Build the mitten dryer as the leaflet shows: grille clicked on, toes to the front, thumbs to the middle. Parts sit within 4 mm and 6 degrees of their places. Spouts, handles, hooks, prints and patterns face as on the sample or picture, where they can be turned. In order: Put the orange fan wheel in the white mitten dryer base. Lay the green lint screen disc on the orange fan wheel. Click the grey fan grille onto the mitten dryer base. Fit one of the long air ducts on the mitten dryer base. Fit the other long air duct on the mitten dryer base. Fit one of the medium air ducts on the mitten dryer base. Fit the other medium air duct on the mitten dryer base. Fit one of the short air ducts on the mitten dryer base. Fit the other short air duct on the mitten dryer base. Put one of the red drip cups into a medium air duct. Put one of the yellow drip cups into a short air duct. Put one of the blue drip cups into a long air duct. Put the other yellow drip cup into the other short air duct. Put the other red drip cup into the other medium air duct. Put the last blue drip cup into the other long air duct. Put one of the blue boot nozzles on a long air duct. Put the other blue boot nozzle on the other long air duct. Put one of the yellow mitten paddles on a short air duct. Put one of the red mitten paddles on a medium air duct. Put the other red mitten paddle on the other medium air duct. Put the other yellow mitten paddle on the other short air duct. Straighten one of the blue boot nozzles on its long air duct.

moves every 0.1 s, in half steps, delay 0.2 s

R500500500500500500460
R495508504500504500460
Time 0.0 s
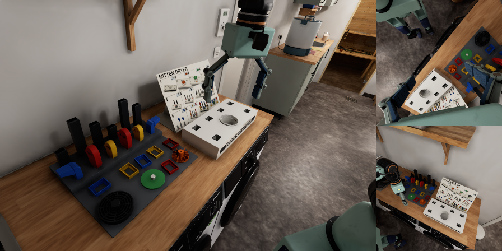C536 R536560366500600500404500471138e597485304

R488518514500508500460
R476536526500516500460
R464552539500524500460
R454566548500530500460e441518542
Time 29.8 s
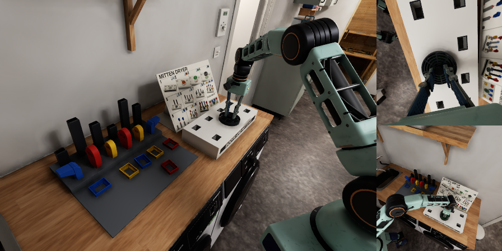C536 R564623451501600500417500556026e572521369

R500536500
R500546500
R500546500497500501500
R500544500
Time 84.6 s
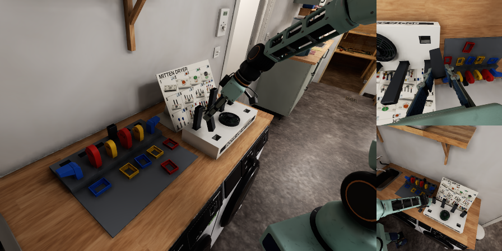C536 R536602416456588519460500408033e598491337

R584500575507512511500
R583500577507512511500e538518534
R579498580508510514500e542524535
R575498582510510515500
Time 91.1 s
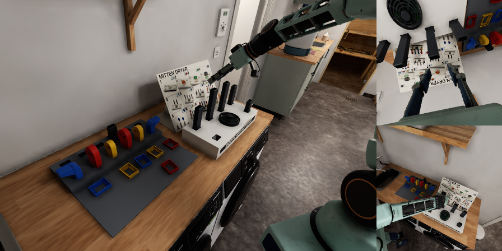C536 R532578448449576540439501421052e595494343

R400504461
R398508460497500498500
R400512461496500495500
R397516462
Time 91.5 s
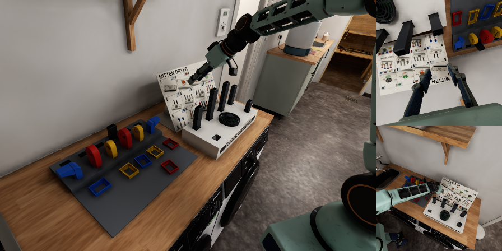C536 R510579440451579538439501420052e585495342

R398522460498500496500
R405526461498500496500
R402530462498500496500
R404534463498500496500
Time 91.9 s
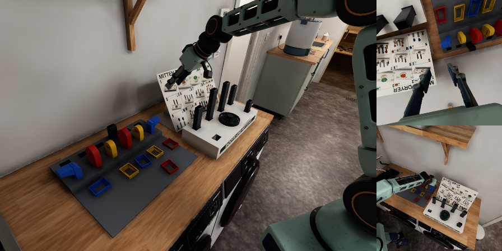C536 R488582432454581536439501421052e571499342

R404538463497500498500
R407542465497500498500
R407546465498498496500
R408550463498498496500
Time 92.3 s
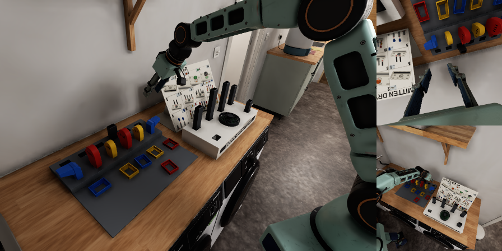C536 R467590424457584534439500421052e556507343

R413552466498500496500
R415556467
R417562468498500499500
R428564477498500499500
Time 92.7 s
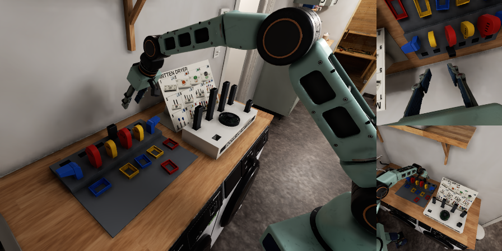C536 R448601417459586531440501420052e541520343

R443564486498500499500
R465554496
R481540501
R494518503
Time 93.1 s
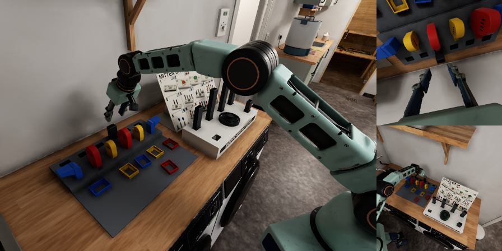C536 R433615413461587530440500420052e531536344

hold
hold
hold
hold
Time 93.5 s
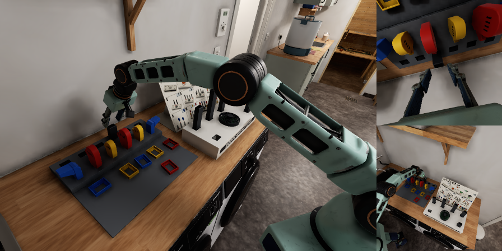C536 R432619413460587530440500420052e530538344

R497514501
R494528503
R492540507
R491544508501500498500
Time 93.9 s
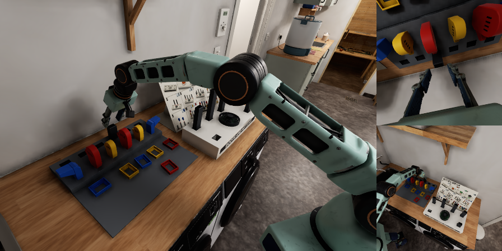C536 R432620413460587530440500420052e530540345

R492542507
R491536504500500500460
R495524504500500500460
R498514503500500500460
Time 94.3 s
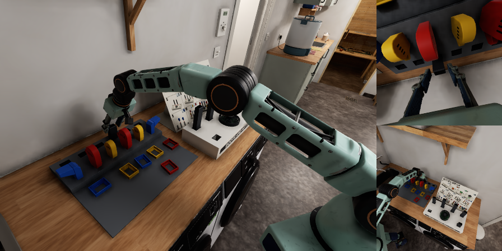C536 R430629415461587530440501420052e527548346

R499506502500500500460
R500502500500500500490
R500502500500500500490
R500502500500500500490
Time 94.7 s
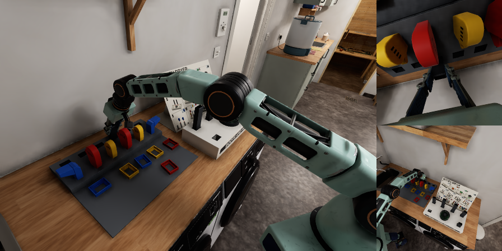C536 R429632415461587530440501420033e527549347

hold
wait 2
R500488500
R500472500
R500454500
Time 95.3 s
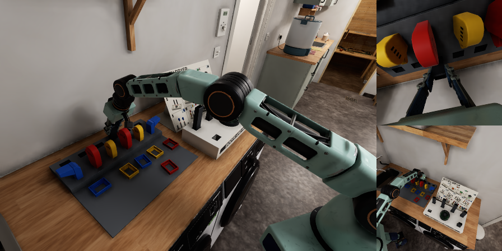C536 R429632415461587530440501420033e527549347

R500448500
R504434500
R512420500
R531412499
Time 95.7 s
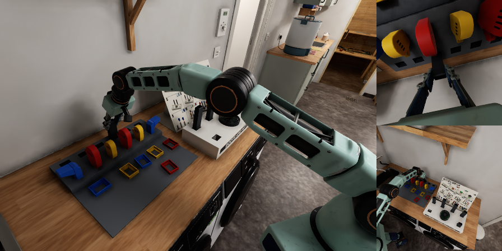C536 R429622415461587530440501420033e529544346

R548412500
R572424500
R588440500
R599464499e567410479
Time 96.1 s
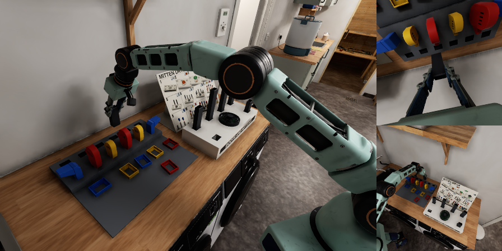C536 R440601415461587531440501420033e537525343

R607478499e569420480
R608490500e571434485
R607496499498502499500e570444487
R607500499e568450486
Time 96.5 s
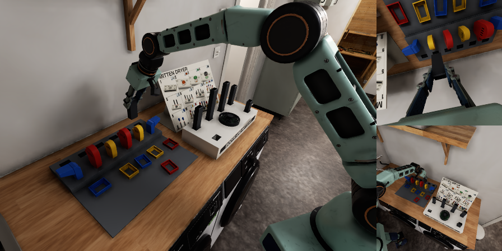C536 R459596415460587531440501420033e553507339

R608500500
R608498500
R609498503
R610498501
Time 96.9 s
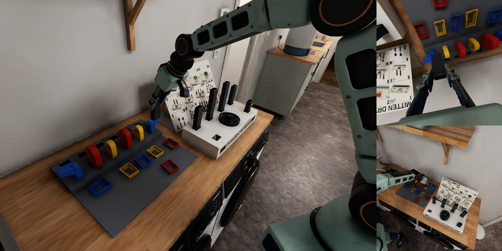C536 R486595414461587531439500421033e568497336

R608498500
R608498500
R608498500498502499500
R610500501
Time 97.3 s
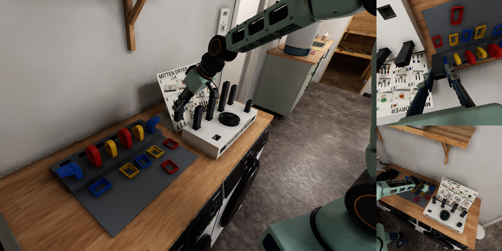C536 R507595414460587531439500421033e583491331

R609502503
R606512501
R598528501
R572550500
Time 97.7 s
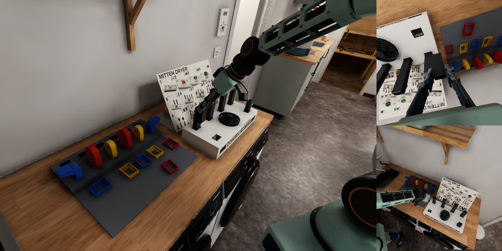C536 R533596414460587531438500421033e593487326

R544566500
R522562501
R509544501
R501522498
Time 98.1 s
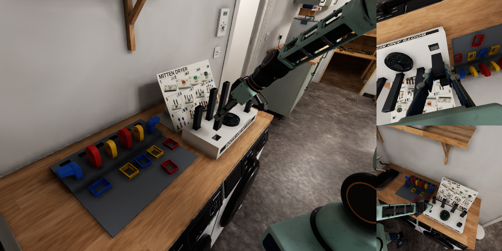C536 R544608414460587530438499421033e596489331

hold
hold
hold
R501508503
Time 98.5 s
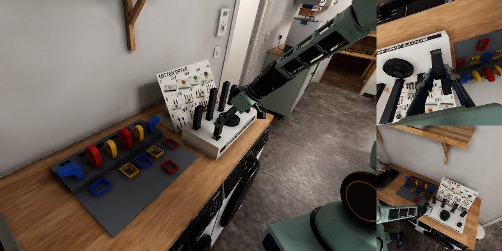C536 R545610413461587530438500421033e596489333

R502516501
R500520500
R500518500501500498500
R500518500
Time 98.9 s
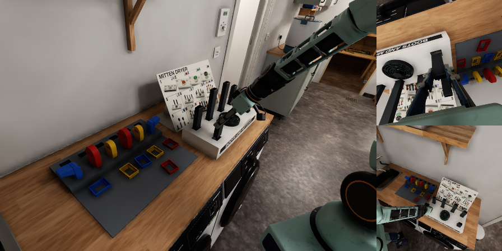C536 R545613414461587530438500421033e596490335

R498518499
R500520500
R500522500
R500520500
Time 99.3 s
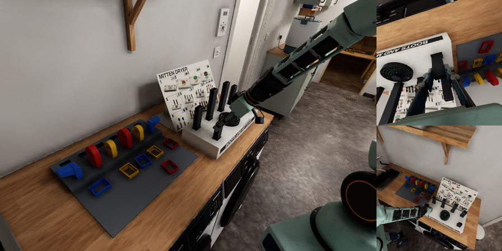C536 R545616413461587531438501421033e597491338

hold
hold
hold
R500516500
R500524500
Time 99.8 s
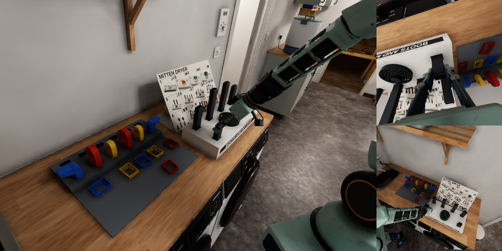C536 R545618413461587531439501421033e597492339

R499528502
R499528502
R500520500
R500518500498502499500
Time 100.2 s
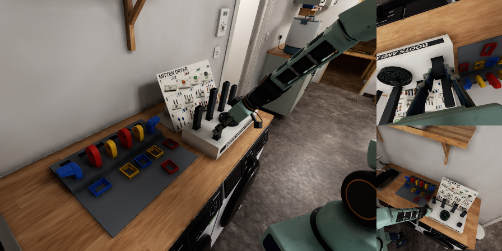C536 R545621413461587531438501421033e598493342

R500510500
R500504500498500499512
R500502500
hold
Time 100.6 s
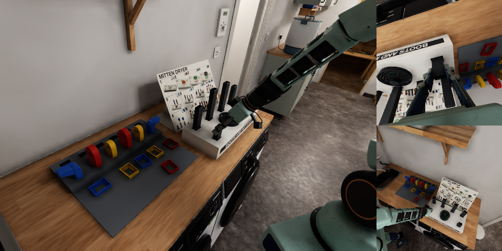C536 R545621413461587531438500421036e598493342

hold
hold
hold
R503486499
R506470497500500500512
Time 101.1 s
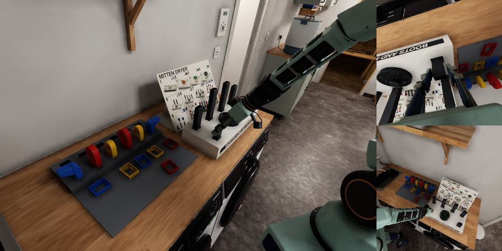C536 R545621413461587530438500421045e598493342

R509454492
R510444487498502499500
R491444476496502495500
R465456464492504491500
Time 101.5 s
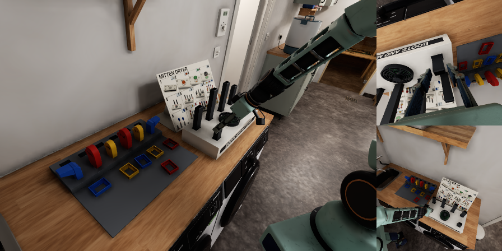C536 R546614412461587530438500421057e597489333

R440490456487506486500
R422518455487506483500
R413532455485506482500
R415534451485506482500
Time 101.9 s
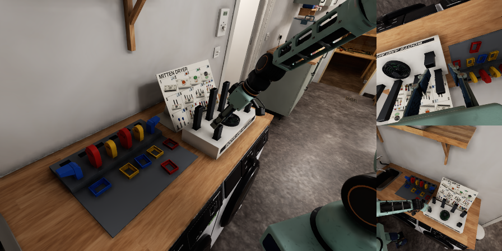C536 R537607404469592525436500423057e589488327

R415534451485506482500
R415532451484508484500
R415534451484508484500e418536515
R417536452484506484500
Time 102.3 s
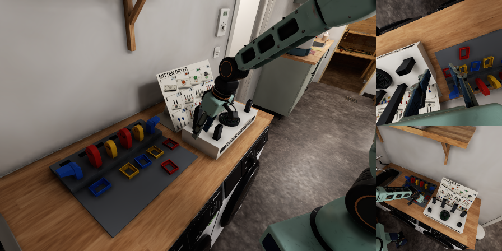C536 R519614395484597516432500426057e573493332

R420544454486506485500
R431556460486506488500
R448564470489504491500
R465566480493502496500
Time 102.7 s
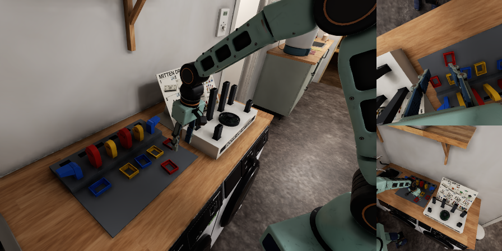C536 R501623385497600505429501430057e556504336

R483554490497500498500
R493538496
R500518500
hold
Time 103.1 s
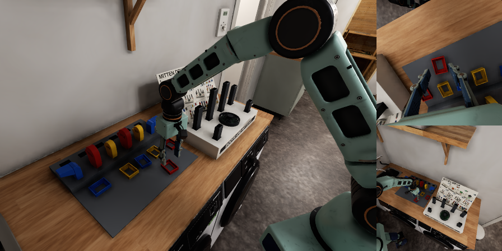C536 R494637381501600500428501431057e548512339

R500498500
hold
R500502500
R500512500
